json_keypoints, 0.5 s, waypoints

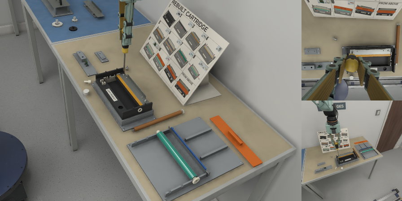R 672 -315 228, 0 0 -100, -17 -99 0, 30. Base. Camera 197 -1220 818, 43 62 -66, 86 -50 8
{"arm": {"points": [672.3, -315.4, 347.8, 676.5, -290.4, 227.8, 668.2, -340.1, 227.7]}, "base": [0.0, 0.0, 0.000]}

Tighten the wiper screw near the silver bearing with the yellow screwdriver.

{"arm": {"points": [669.9, -315.6, 347.5, 657.3, -299.0, 227.6, 682.1, -332.0, 227.5]}, "base": [0.0, 0.1, 0.000]}
